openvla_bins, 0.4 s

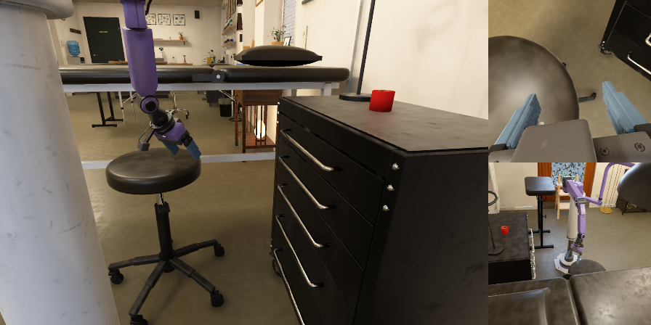R -193 -34 860, 30 59 75, 85 19 -49, 87. Camera 346, 0 -93 -37

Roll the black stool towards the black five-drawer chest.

59 115 160 128 74 108 255
